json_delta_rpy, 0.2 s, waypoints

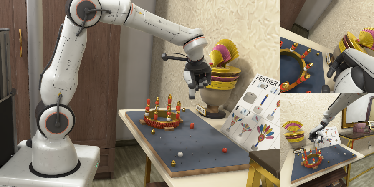R 547 340 157, 15 1 -99, 16 99 3, 12, tips 24 43 154, 25 90 157, 9 62 105, -14 57 94, -30 55 84. Camera 378 -963 527, -4 96 -27, 100 6 6

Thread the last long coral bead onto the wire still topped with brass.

{"arm": {"position": {"x": 18.7, "y": -7.1, "z": -14.2}, "rotation": {"roll": -1.4, "pitch": 3.2, "yaw": -4.7}, "thumb": {"thumb_x": 0.1, "thumb_y": -0.2, "thumb_z": 0.0}, "index": {"index_x": 0.0, "index_y": 0.1, "index_z": -0.1}, "middle": {"middle_x": -0.4, "middle_y": 0.0, "middle_z": -0.5}, "ring": {"ring_x": -0.1, "ring_y": 0.4, "ring_z": -0.5}, "little": {"little_x": 0.4, "little_y": -0.1, "little_z": 0.1}}}
